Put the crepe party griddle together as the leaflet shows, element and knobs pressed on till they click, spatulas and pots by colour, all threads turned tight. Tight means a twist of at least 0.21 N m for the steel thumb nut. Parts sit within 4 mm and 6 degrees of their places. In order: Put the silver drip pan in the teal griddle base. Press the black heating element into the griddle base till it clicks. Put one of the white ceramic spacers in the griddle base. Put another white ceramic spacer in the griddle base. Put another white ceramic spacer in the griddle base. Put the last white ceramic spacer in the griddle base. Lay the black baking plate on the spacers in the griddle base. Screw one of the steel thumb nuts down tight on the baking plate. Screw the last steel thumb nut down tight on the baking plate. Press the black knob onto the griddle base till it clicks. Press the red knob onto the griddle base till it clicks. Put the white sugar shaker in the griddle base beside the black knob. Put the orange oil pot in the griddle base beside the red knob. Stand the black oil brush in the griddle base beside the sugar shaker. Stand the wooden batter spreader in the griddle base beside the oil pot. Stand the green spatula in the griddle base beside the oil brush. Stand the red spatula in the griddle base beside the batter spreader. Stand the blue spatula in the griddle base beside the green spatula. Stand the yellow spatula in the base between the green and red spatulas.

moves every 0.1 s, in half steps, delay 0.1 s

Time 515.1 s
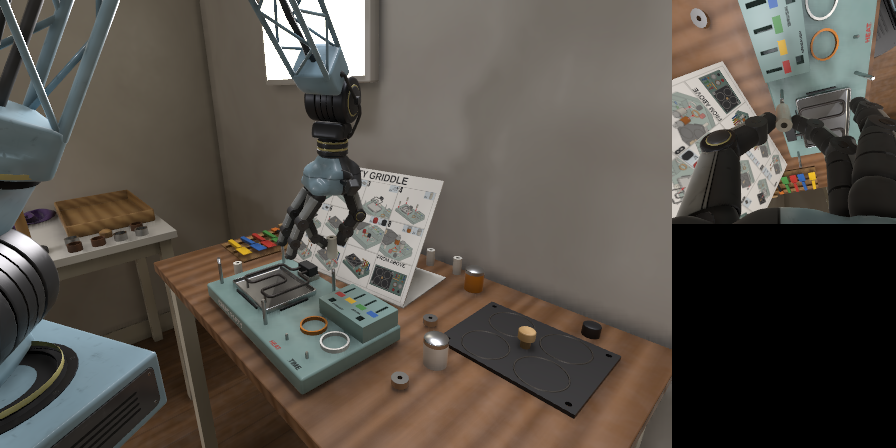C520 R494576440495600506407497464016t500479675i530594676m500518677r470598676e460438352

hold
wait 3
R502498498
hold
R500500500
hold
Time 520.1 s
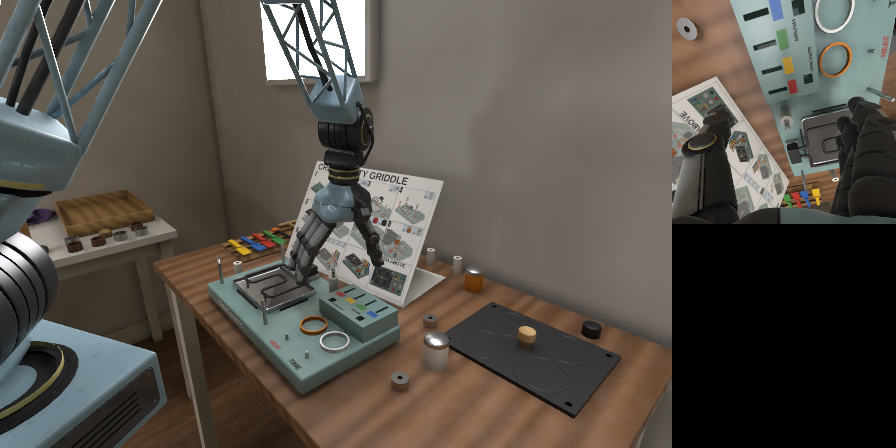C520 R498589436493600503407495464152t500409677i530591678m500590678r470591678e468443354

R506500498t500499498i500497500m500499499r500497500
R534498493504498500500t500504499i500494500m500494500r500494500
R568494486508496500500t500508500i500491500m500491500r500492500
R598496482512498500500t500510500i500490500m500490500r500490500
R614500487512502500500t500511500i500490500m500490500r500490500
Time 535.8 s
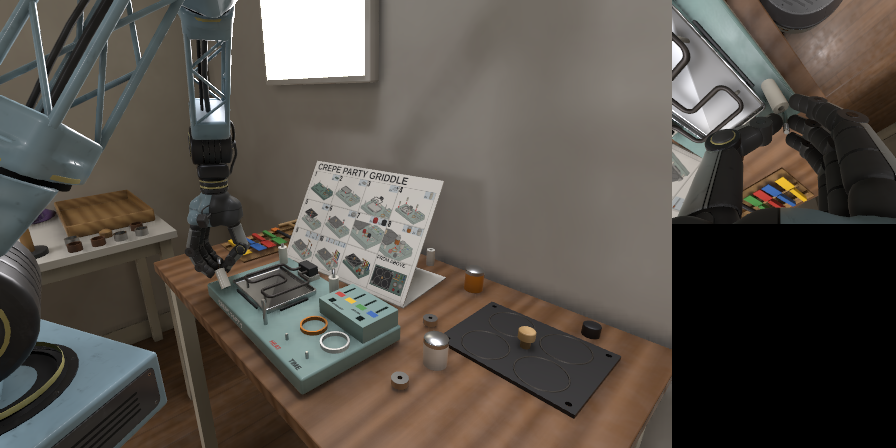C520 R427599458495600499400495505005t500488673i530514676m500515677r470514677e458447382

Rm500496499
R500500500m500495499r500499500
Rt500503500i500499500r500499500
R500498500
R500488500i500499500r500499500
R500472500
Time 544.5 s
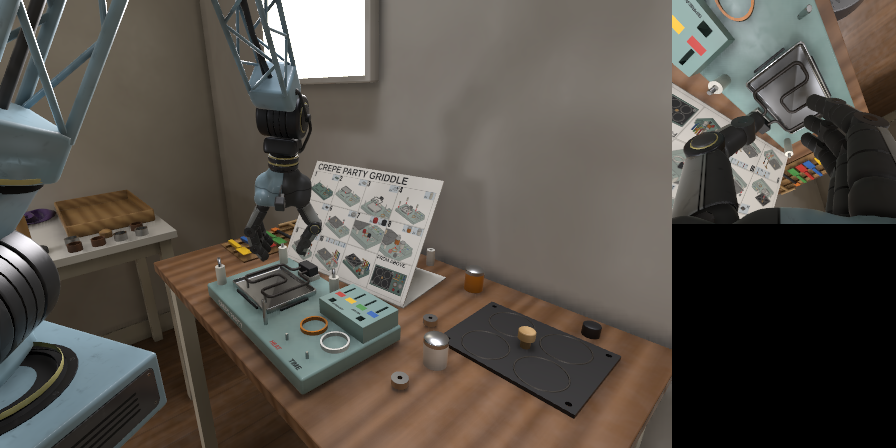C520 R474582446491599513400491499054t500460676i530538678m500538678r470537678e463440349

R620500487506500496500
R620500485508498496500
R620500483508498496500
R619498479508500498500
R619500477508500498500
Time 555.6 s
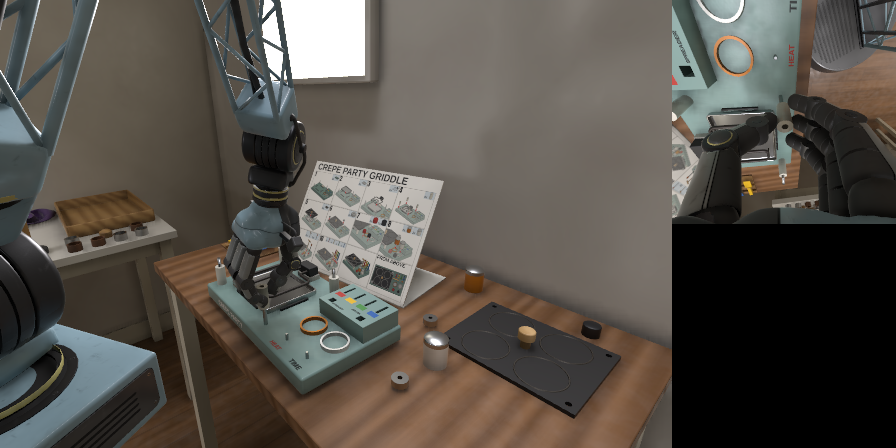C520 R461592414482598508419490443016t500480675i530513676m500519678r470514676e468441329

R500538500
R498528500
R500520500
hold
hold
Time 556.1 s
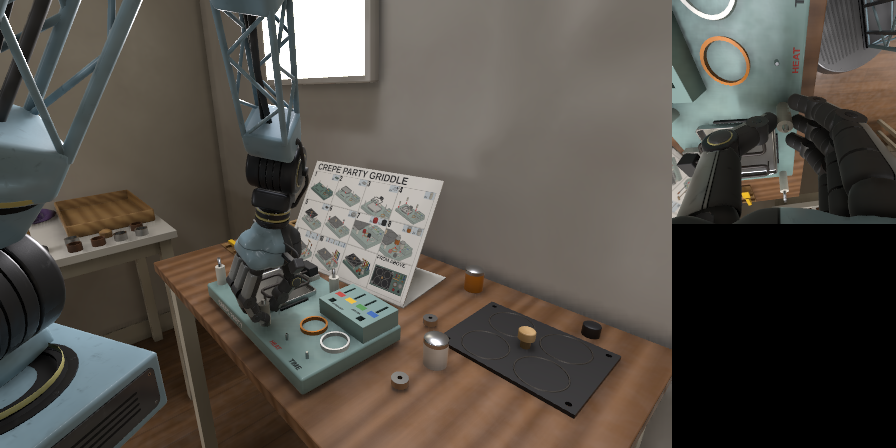C520 R461599414482598508418490443016t500480675i530513676m500519678r470514676e473444333

hold
R500502500t500503499m500495498
Rt500501500m500499500
Rt500499500i500501500m500501500r500501500
R500498500
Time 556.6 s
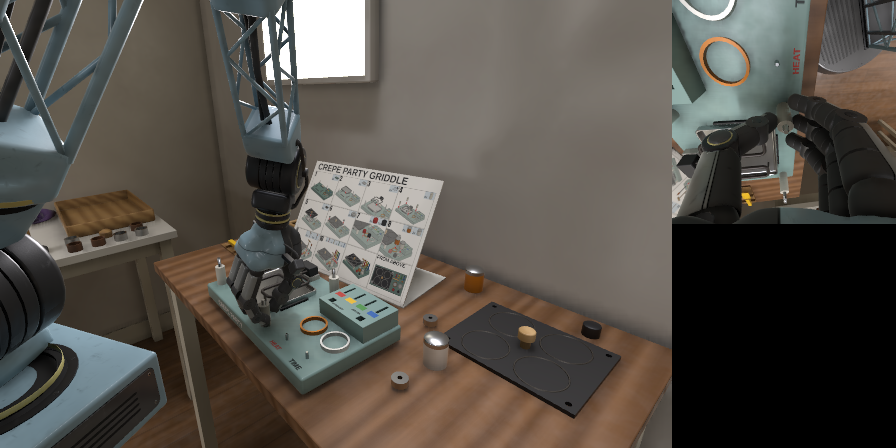C520 R461600414482598508418490443018t500480676i530513676m500521679r470514676e472444333

R500494500t500498500i500502500m500501500r500502500
R500490500t500498500i500502500r500502500
R500482500t500494499i500506500m500505499r500506500
R502476500t500491500i500511501m500507499r500511501
R510466498t500490500i500514501m500509499r500513501
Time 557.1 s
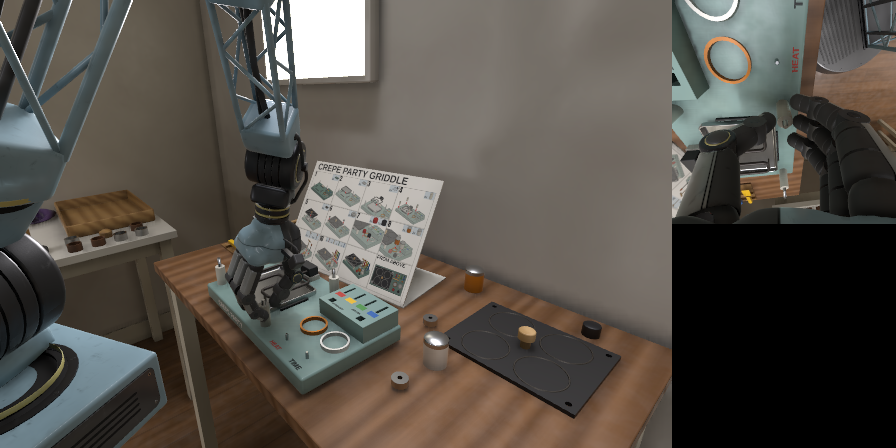C520 R461596414482598508418490443027t500474675i530519676m500525678r470520676e470442331

R520462498i500511502r500511502
R516474498i500507501m500504500
R506490500
hold
hold
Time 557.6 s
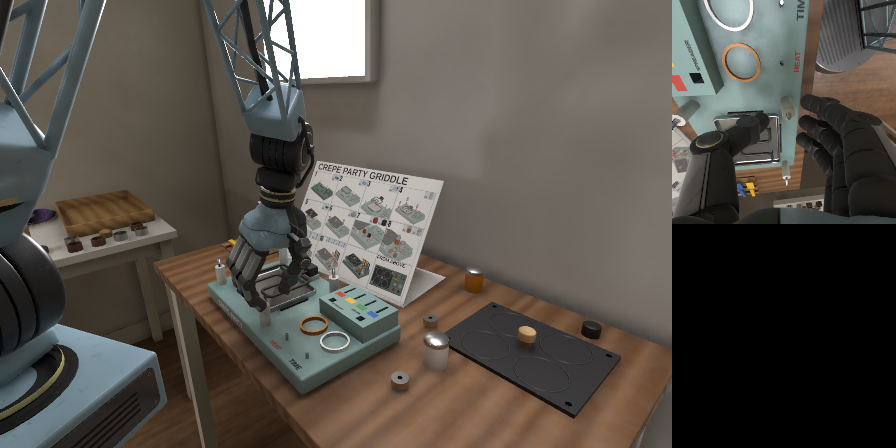C520 R464590414482598508418490443040t500467676i530530678m500531678r470530678e468441327

Rt500499500i500501500r500501500
Rt500491503i500513503m500509503r500514503
Rt500472506i500537504m500528505r500545503
Rt500453504i500572493m500544503r500566495
Rt500449498i500577480m500547498r500571483
Ri500558475m500536495r500548481
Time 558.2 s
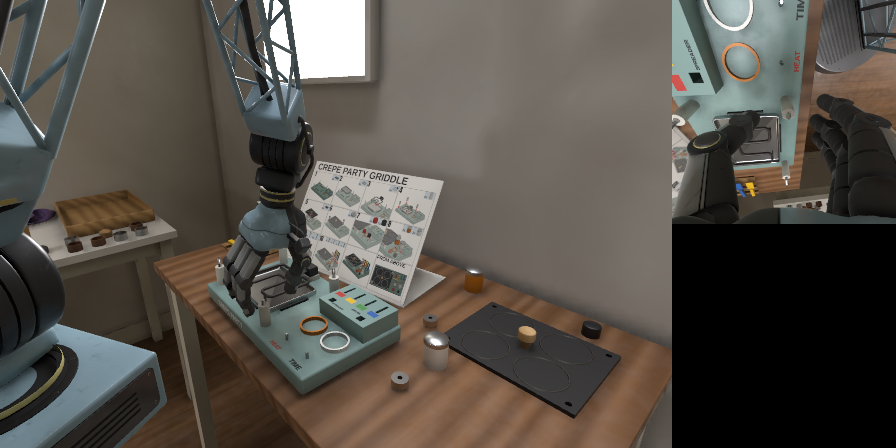C520 R464590414482598508418490443103t500437682i530580681m500563683r470580680e468441327

Ri500529482
Rt500489496i500513490r500515489
Rt500495498r500511491
R506500500502502500500t500499499m500499500
R532494497500506500500t500504500m500495500
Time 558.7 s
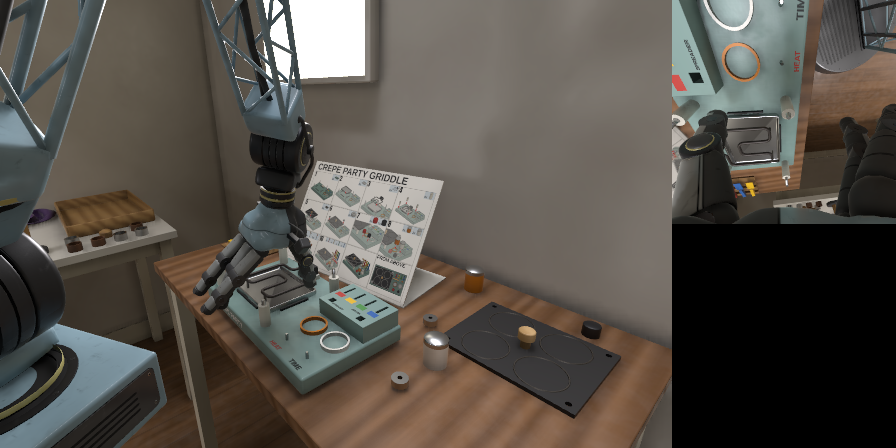C520 R464590414482598508418490443152t500408676i530625657m500590678r470623659e468441326

R562490493498512498500t500508500m500492500
R594492490498522498500t500510500m500490500e504504488
R614496489498532496500t500510499m500490499e508508492
R624500489496540496500t500509499m500489499e512508498
R626500489496546496500t500507499m500489499e514508508
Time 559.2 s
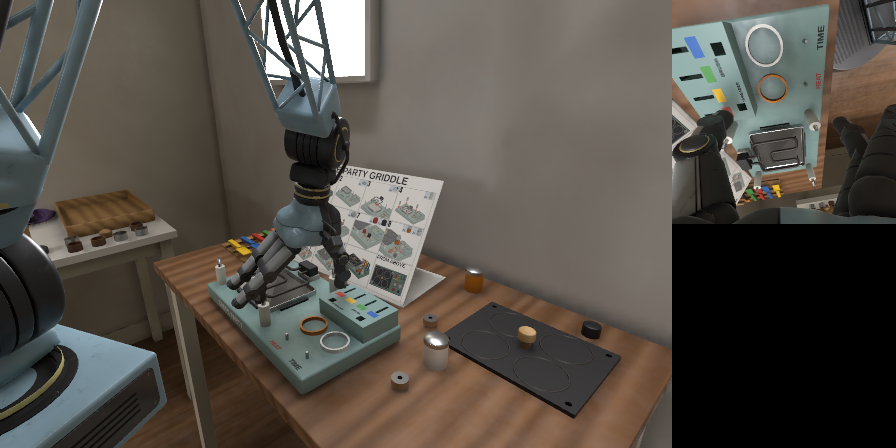C520 R486589412486598510409491461133t500420676i530625657m500577678r470620661e471443323

R624500489494550494500t500506500m500489500e516508514
R626500487494552494500t500506500m500490500
R626500489492554494500t500507500m500489501
R626500489492556494500t500508499m500489500
R626500491492558496500t500508499m500488500
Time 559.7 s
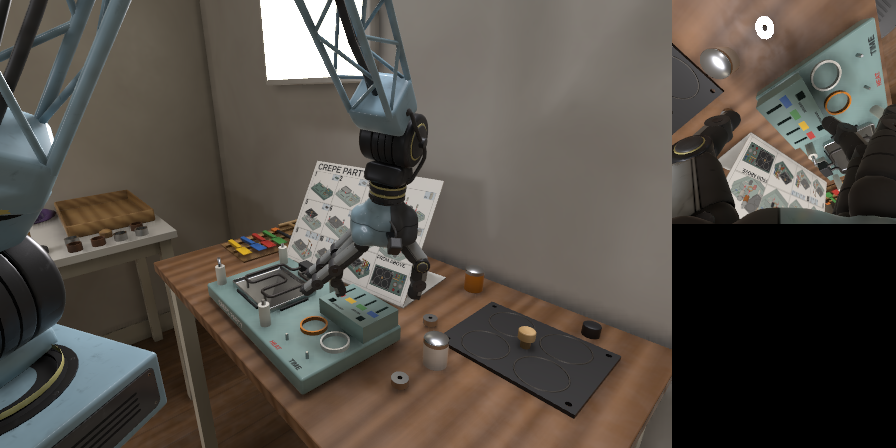C520 R524589409494599510401493513105t500431676i530625657m500559678r470620661e477447328

R626500491492556496500t500508500m500488500
R628500491492554496500t500508500m500489500
R626500491492552498500t500509500m500495500
R626500491494550498500t500510500m500496500
R626504491494546498500t500510500
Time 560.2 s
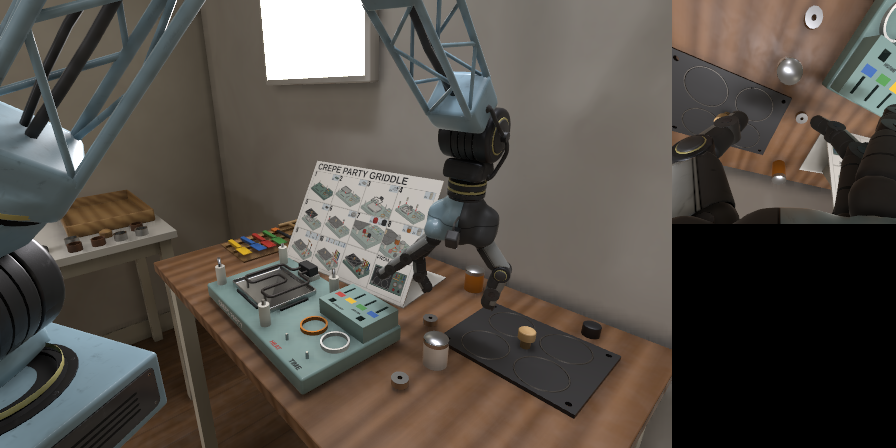C520 R555589406497600505417495556083t500441676i530625657m500547678r470620661e489457336

R620518491494538498500t500510500
R610534493496530500500t500501500m500498500e561570523
R576550496498520498500t500508500i500498502m500484498r500503497e552562517
R540556497498510498500t500501500i500499500m500499500r500505495
R512534502t500504500m500502500
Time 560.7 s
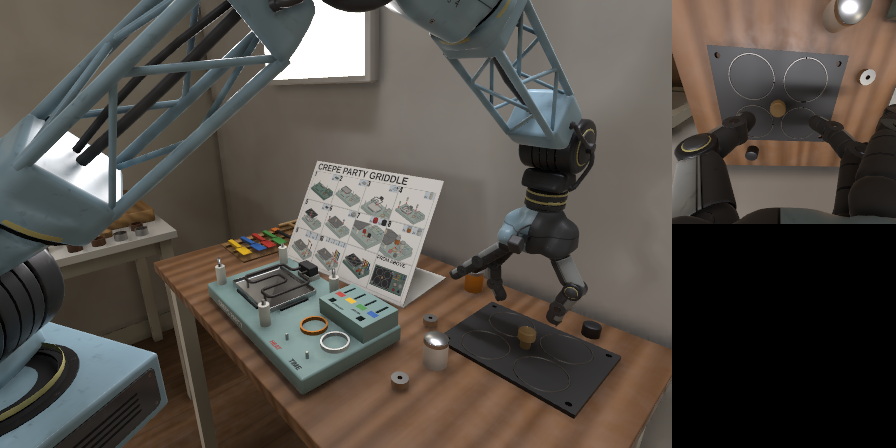C520 R582597403497600502437497578065t500450676i530624657m500538677r470619662e503473342

R502512502t500502500i500501499r500505496
Ri500505496
R498500500i500505496r500505496
Rr500504496
hold
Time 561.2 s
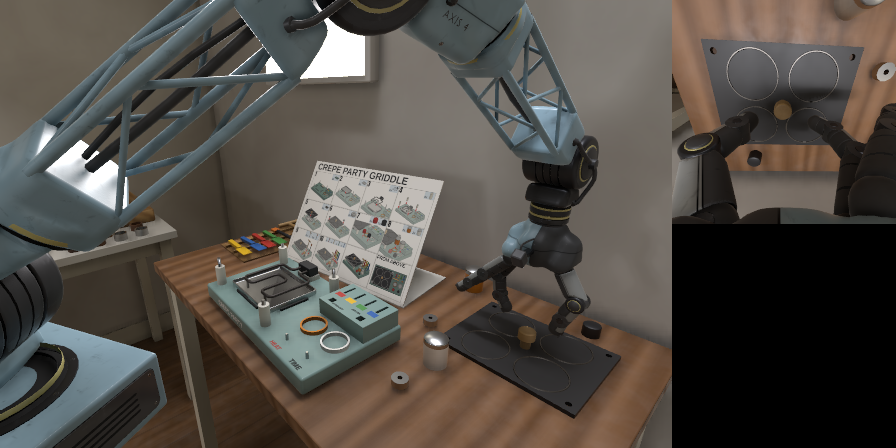C520 R583600403498600502437497578068t500453676i530625657m500544678r470623659e504474342

R498504500t500503500m500497500
R500514500t500507500i500501499m500493500
R500524498t500510500m500490500
R500532498t500512500m500488500
R500534500t500512500m500488500
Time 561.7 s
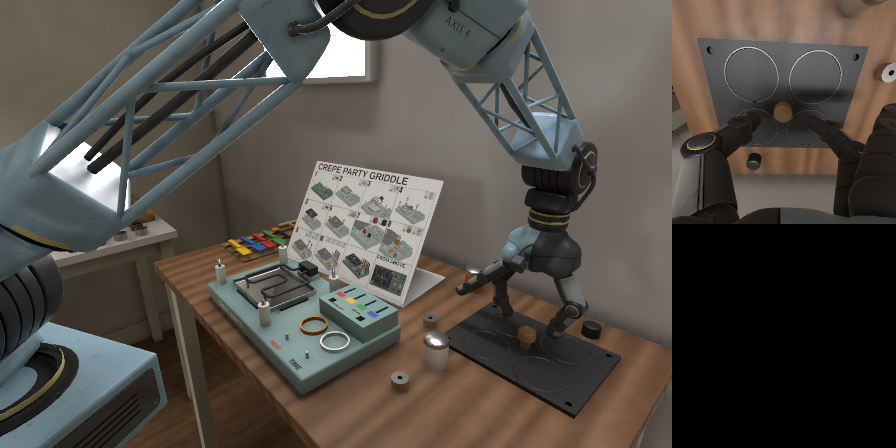C520 R583605403498600502437497578051t500461676i530623658m500535678r470625657e505476342

R500530500t500512500m500488500
R500520500t500512500m500488500
R500514500t500513500m500489500
R500510500t500505499i500501499m500494498r500499501
Rt500513495i500498501m500478491r500495505
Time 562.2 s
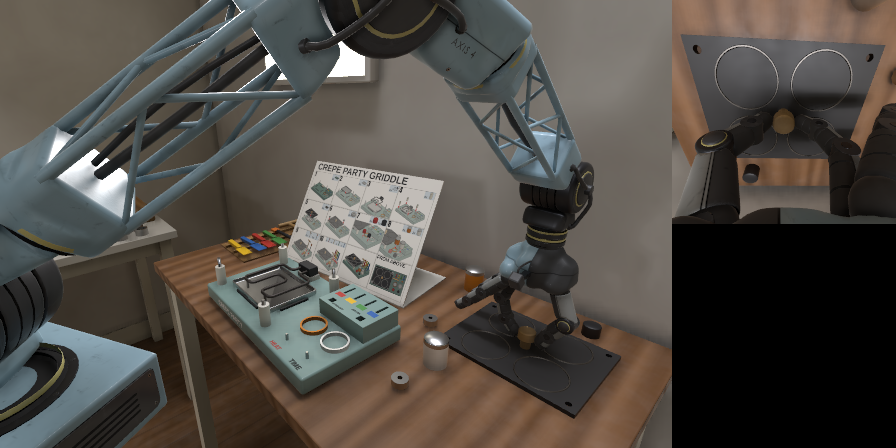C520 R583610403498600502437497578026t500475677i530623659m500523679r470625657e507478343

Rt500524488i500495504m500460478r500493506
R500502500t500532483i500493506m500451470r500493506
Rt500531484i500494505m500452471r500492506
Rt500532484i500495504m500450470r500492506
R500496500i500495503r500492506
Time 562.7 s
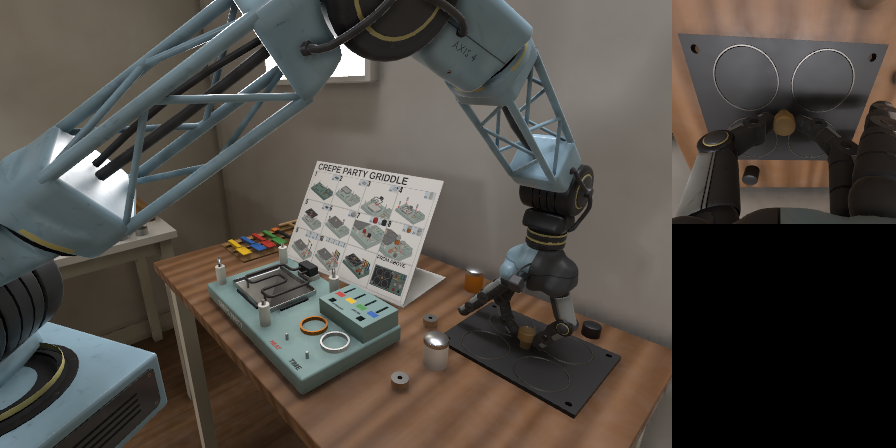C520 R583611403498600502437497578022t500476675i530614666m500522677r470616664e507479343

R500490500i500496503r500492505
R500476500r500492505
R500454500i500501499r500492505
R500426502r500492504
R500398500
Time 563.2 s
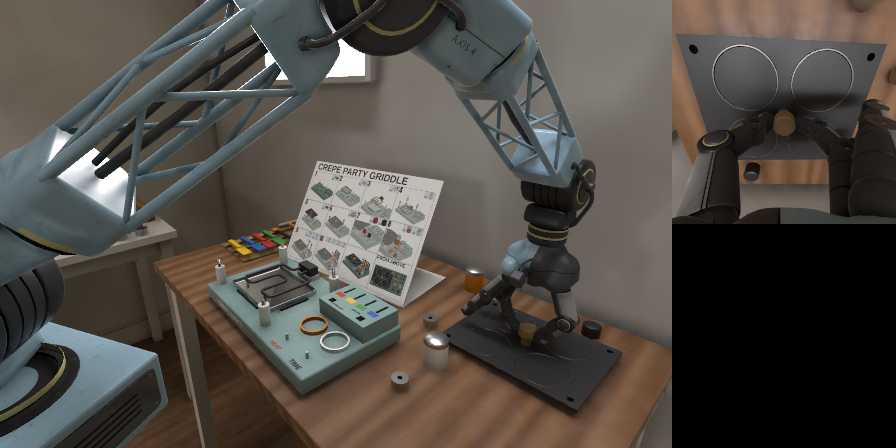C520 R584603403498600502437497578022t500476675i530605672m500522677r470603673e504475342

R496386500
R492386500r500495502
R480394504e462454489
R464400507
R440412509
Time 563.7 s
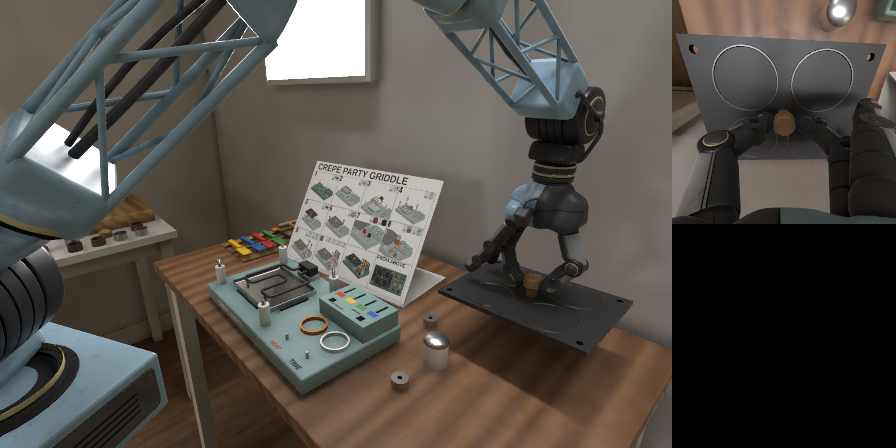C520 R579575404499600502437497578022t500476675i530603673m500522677r470596676e493461340

R420430510
R408450512500502500500
R402466512
R400478516
R398486516
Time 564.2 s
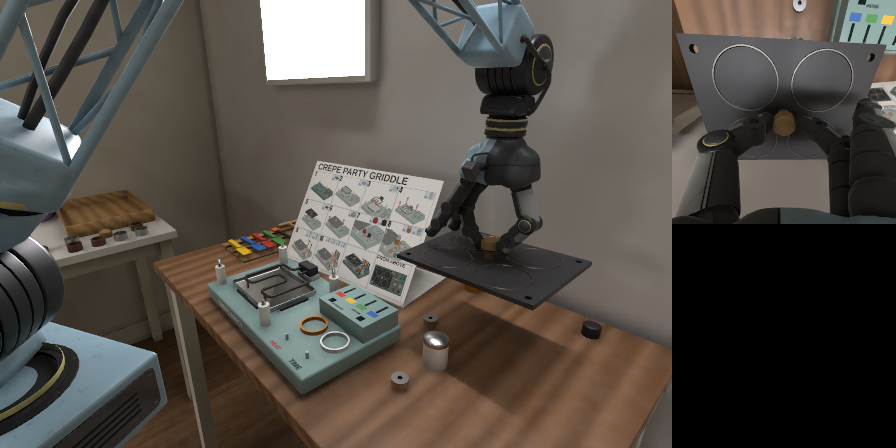C520 R555564407499600502438498578022t500476675i530603673m500522677r470595676e475446339

R398492518
R397496522e444468501
R397496526
R401492530500502502500
R401490536
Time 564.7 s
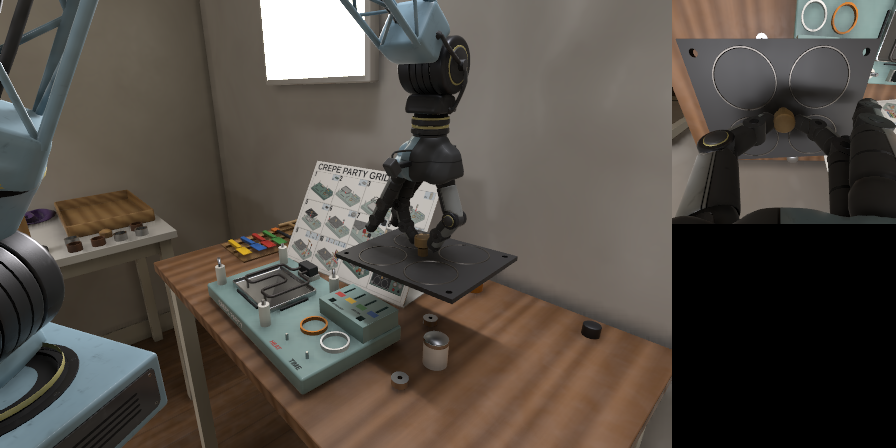C520 R530565413499600502438498578022t500476675i530603673m500521677r470595676e458436341

R403492542
R407492544
R409492548
R411494554
R413494558
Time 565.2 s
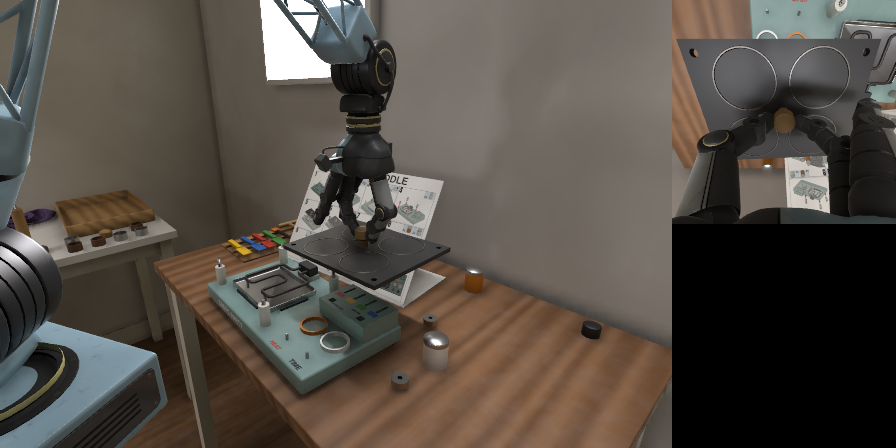C520 R504564425499600502439498579022t500476675i530603673m500521677r470595676e446432346

R417494562e488496520
R419494562
R420500564502502502500
R418508564
R423520562
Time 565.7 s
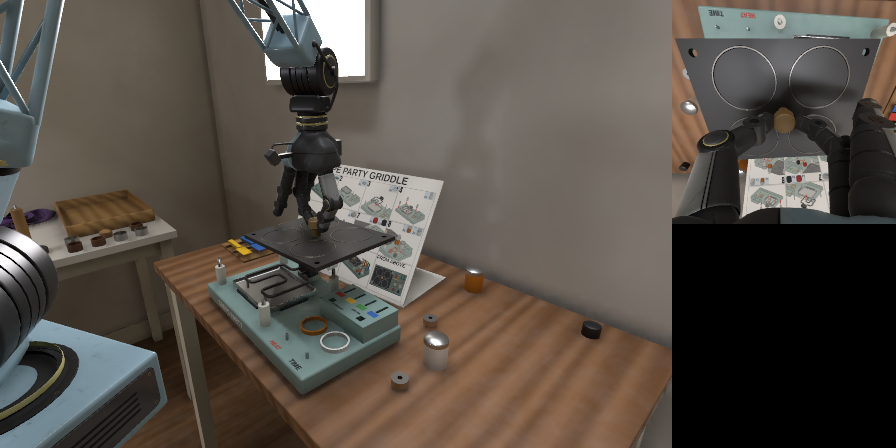C520 R482565442499600502440497580022t500476675i530603673m500521677r470595676e444432353

R429534556500500500500
R445540543
R467540523
R488530510
R496518504
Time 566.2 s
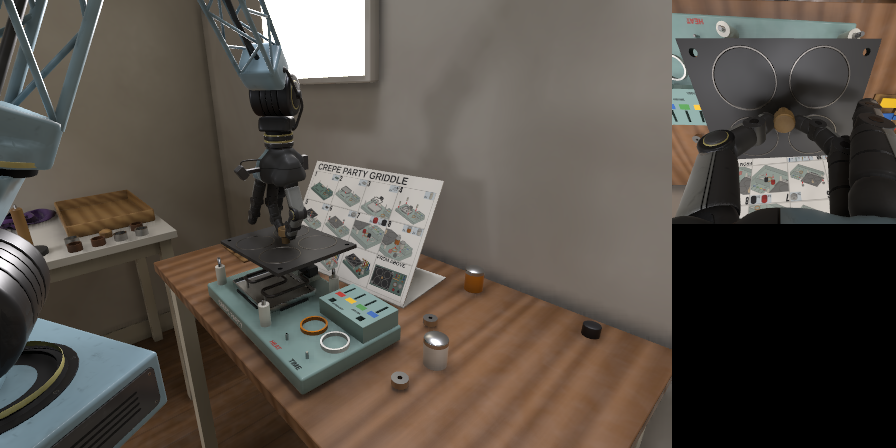C520 R467576453499600502440498580022t500476675i530603673m500521677r470595676e449436364

R498506502
R498498498
hold
hold
hold
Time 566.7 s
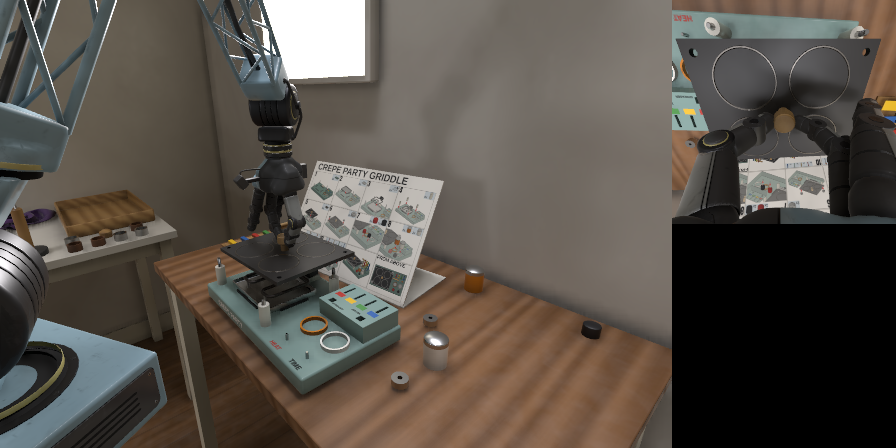C520 R467579454498600502440497580022t500476675i530603674m500521677r470595676e450436364

R486496490502502502500
R474500479502506502500
R471502477502506502500
R476502483502504502500
R488502490502502502500
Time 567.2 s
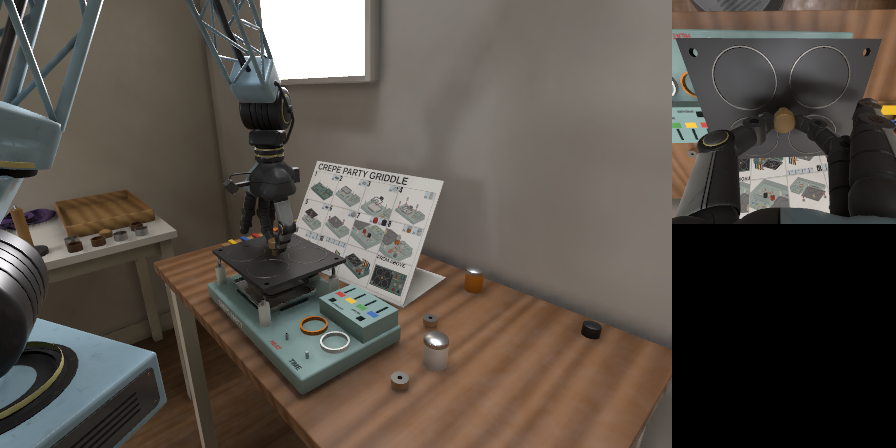C520 R461581450497600504443495582022t500476675i530603674m500521677r470595676e447435362

R494502494
R498502500
R500504500
R500506500
R500506500
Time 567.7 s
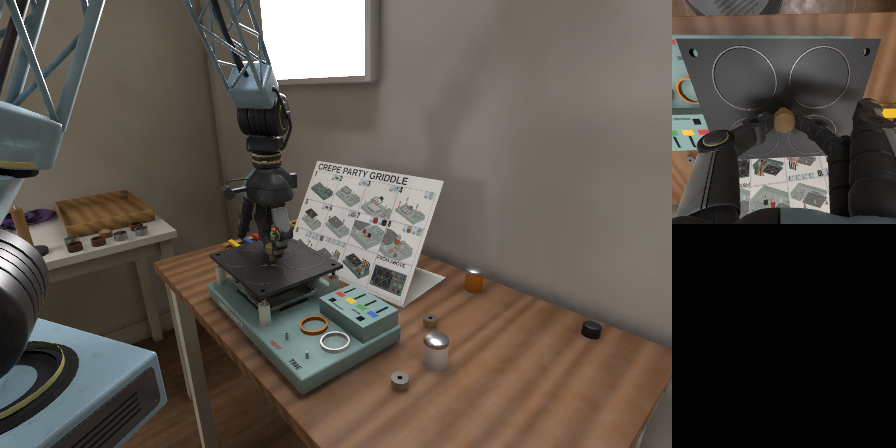C520 R460583449496600504443494582022t500476675i530603674m500521677r470595676e448435363

R500506500
R500506498
R500506498
R500506500
hold
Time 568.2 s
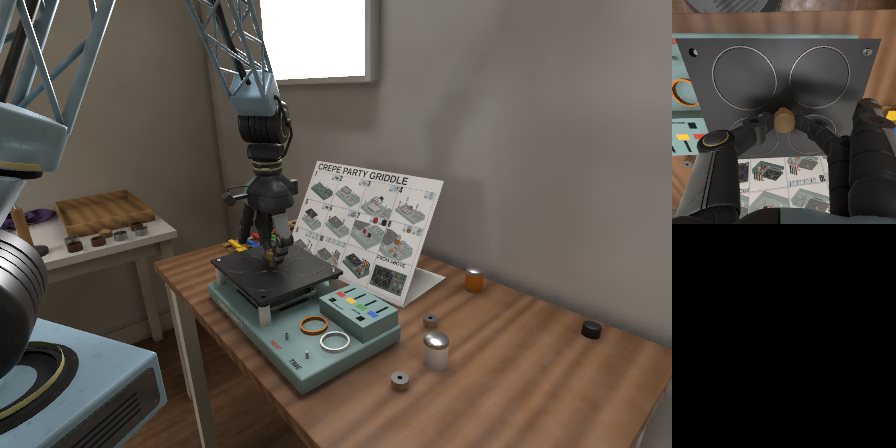C520 R461587449496600504443495582022t500476675i530603674m500521677r470595676e450436365

hold
hold
hold
R500498498
R500502498
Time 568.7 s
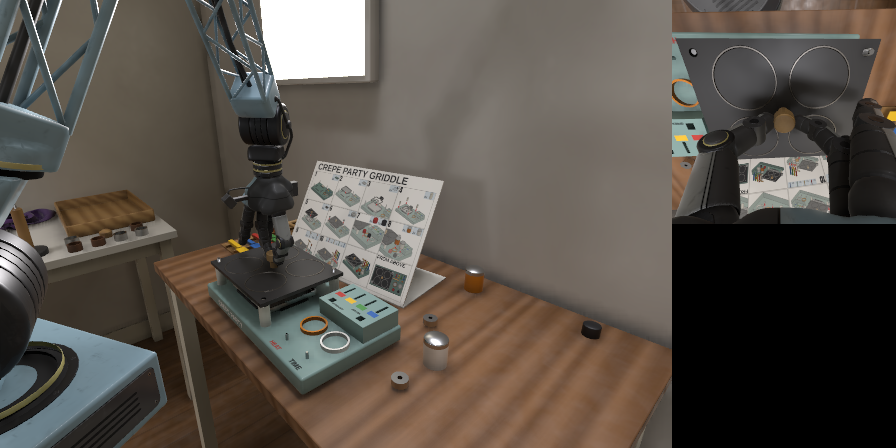C520 R461587449497600504443494582022t500476675i530603674m500521677r470595676e450437365

R500504500
R500502500
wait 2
R500508500t500516494i500503498m500472488
Rt500499500i500501500m500499500
Rm500500501
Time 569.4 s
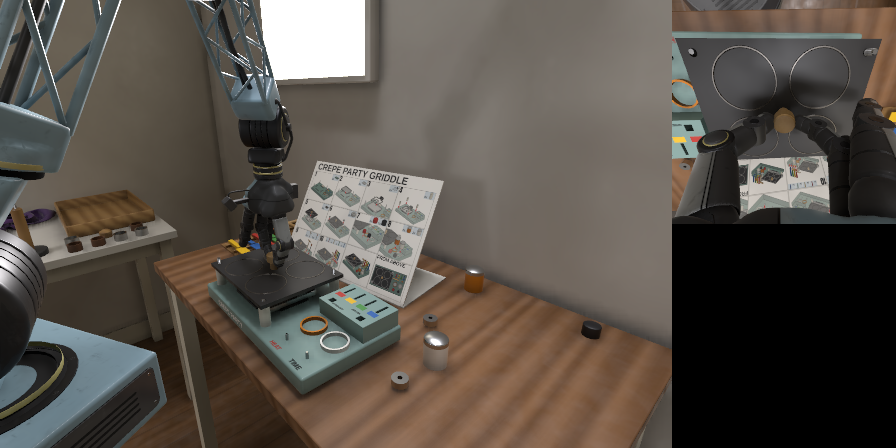C520 R461588449497600505443494582022t500476675i530602674m500522677r470595676e450437366

R500506498
R500500498t500499500m500500499
R498492498m500500499r500502499e502500492
R498482500t500495500i500503498m500505499r500505497
R502474500t500489501i500512492m500510500r500515492
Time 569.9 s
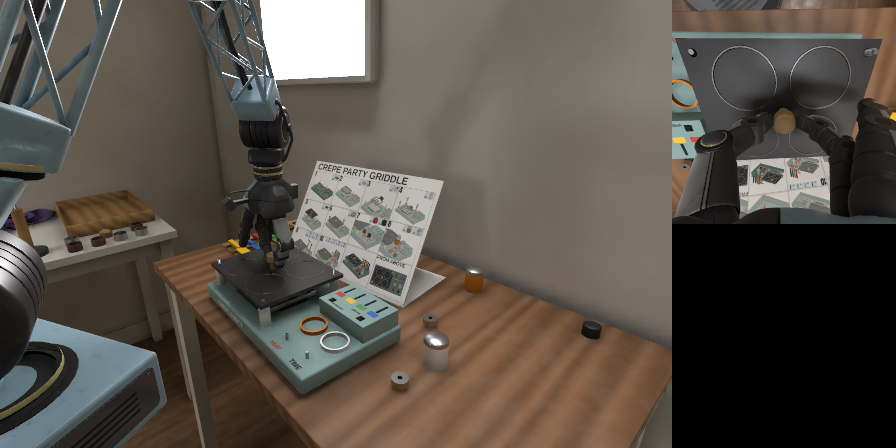C520 R460588449496600504443495582028t500474675i530603673m500525678r470596676e450437365

R512464496i500513491r500517490
R520460494t500494500i500512492m500506500r500521487
R516472496t500498500i500507495m500501500r500516489
Ri500505495r500511492
Ri500507494
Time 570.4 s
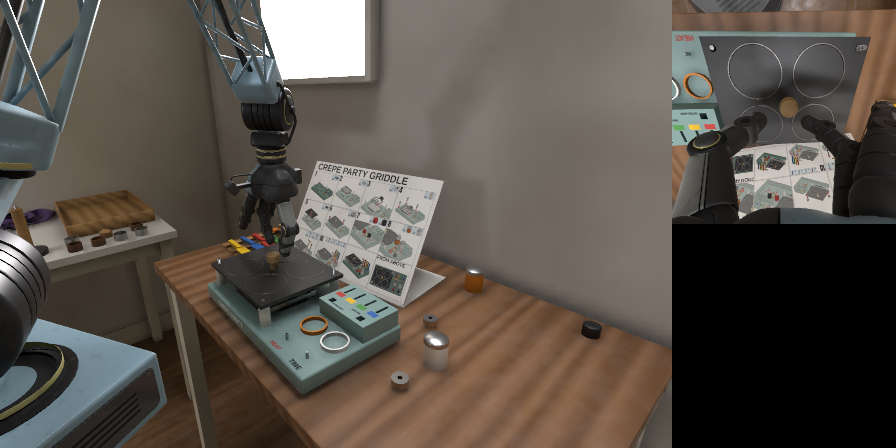C520 R463580448497600505443494582046t500465675i530618663m500534678r470621660e447435360

Ri500505496r500502498
Rt500499501i500505496m500501501
Rt500492504i500498502m500508503r500496503
Rt500473506i500486510m500526505r500486511
Rt500456503i500480514m500545502r500474517
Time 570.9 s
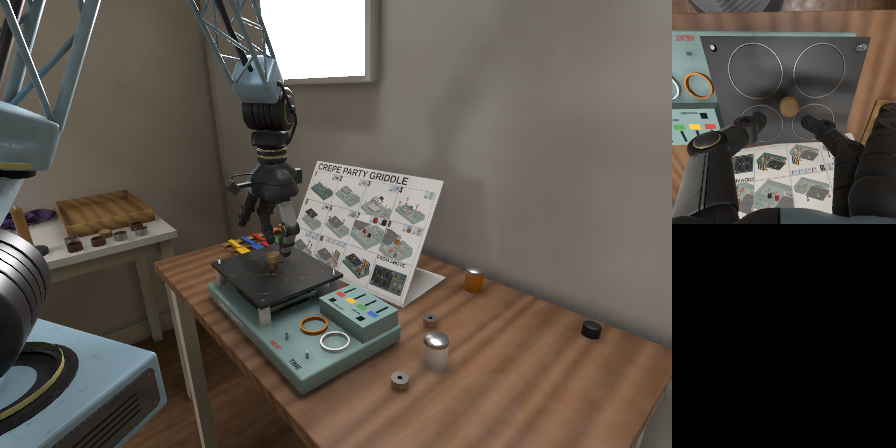C520 R463580449497600504443494582061t500457679i530618663m500542681r470620661e448435361

Rt500451498i500474515m500546498r500471517
Rt500465495i500480510m500530496
Rt500480495m500517496
Rt500491497
Rt500495498
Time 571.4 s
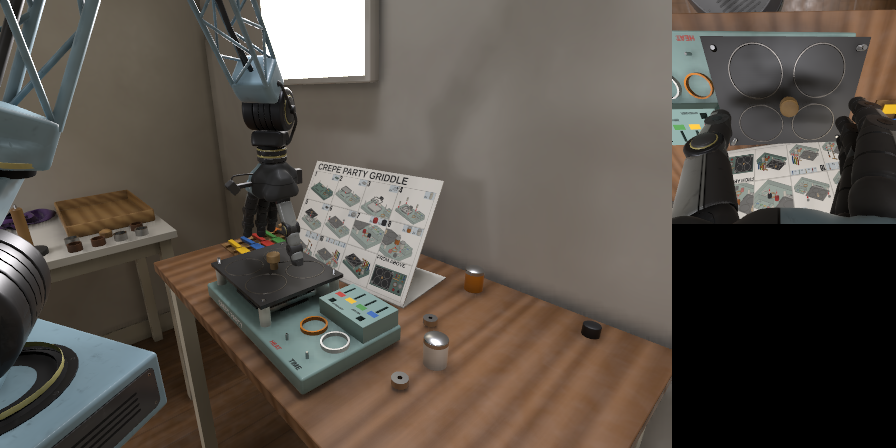C520 R463580449497600504443494582152t500409677i530591678m500589679r470591678e448435361

R504498498t500500499i500498500m500500499r500497500
R526492493500498500500t500505499i500494500m500495499r500494500
R554486483500494500500t500508499i500491500m500492499r500492500
R585488476500488500500t500509499i500490500m500490500r500490500
R603494470500482500500t500510500i500490500m500490500r500490500
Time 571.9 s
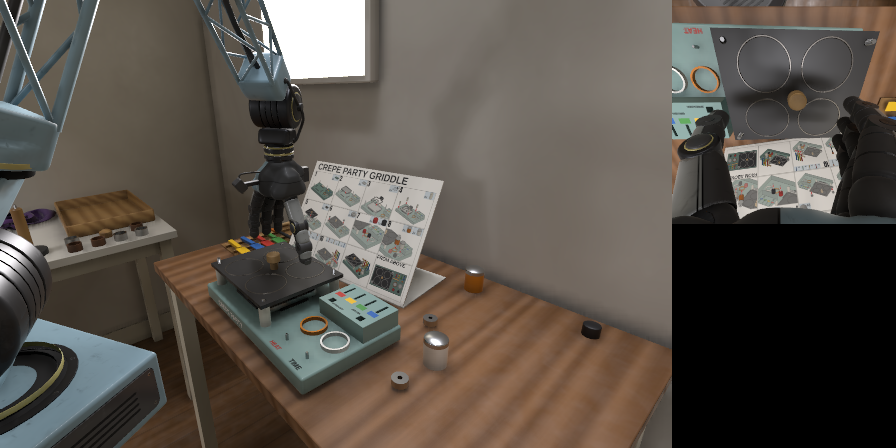C520 R474578445496600504439494579143t500416676i530582678m500582678r470582678e450435357

R613500469498478500500t500509500i500490500m500490500r500489500
R617500469498474498500t500507500i500489500m500489500r500489500
R617500469500472498500t500506500i500489500m500489500r500489500e561526473
R615500467500470498500t500506500i500489500m500488500r500489500e563530471
R615500467498468498500t500507500i500489500m500488500r500489500e561532473
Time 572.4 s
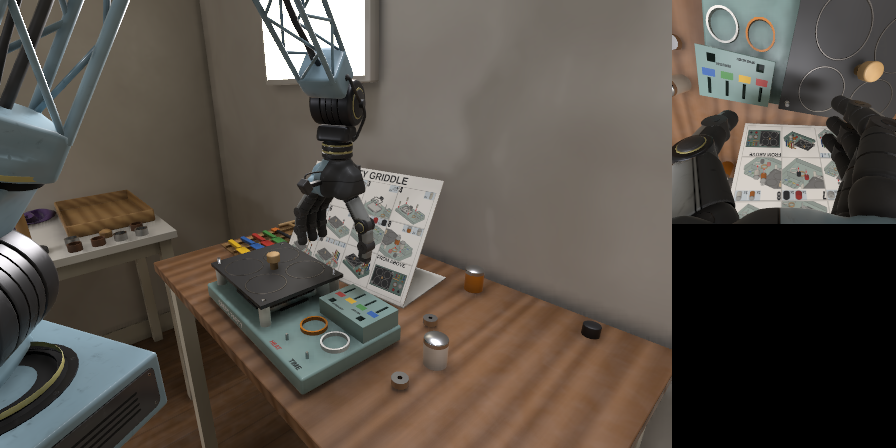C520 R506578436496600503421495561116t500426677i530566678m500565678r470565678e466442350

R613502469498468498500t500508499i500489500m500488500r500489500
R615504469500470496500t500508499i500489500m500488500r500489500
R613508469500470496500t500509499i500488500m500488500r500489500
R605528470500472498500t500509500i500488500m500489500r500488500
R591556476500474498500t500510500i500495500m500495500r500495500
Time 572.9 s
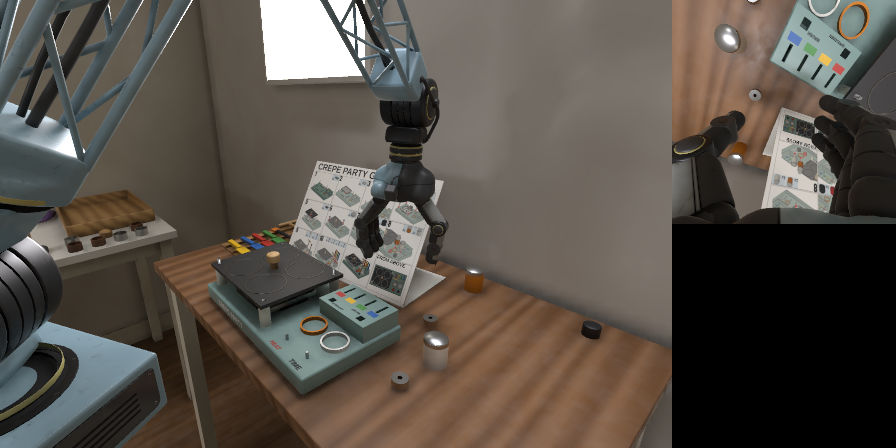C520 R533579429496600501408496538090t500436676i530551678m500549678r470551678e483453344

R556584485500478498500t500511500i500495500m500496500r500495500
R522598495500482496500t500511500i500497500r500497500
R502590500500490496500t500510500m500498500e540540513
R498568502500496498500t500503500i500497500m500497500r500497500
R498536500t500514498i500491499m500491499r500491499
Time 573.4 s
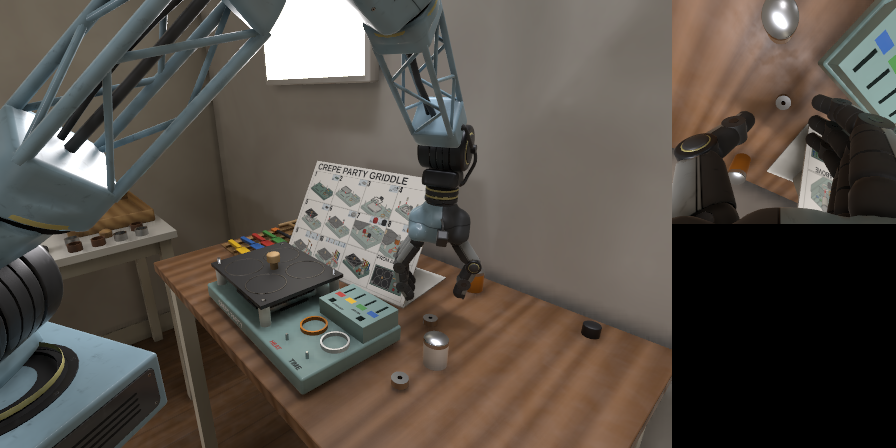C520 R544603426497600501403497522070t500450676i530544678m500544678r470544678e497465346

Rt500502500i500499500m500499500r500499500
R498498500t500504500i500499500m500499500r500499500
Rt500498500i500504500m500504500r500504500
R500502500t500502500i500498500m500498500r500498500
R498510498t500505500i500494500m500494500r500494500
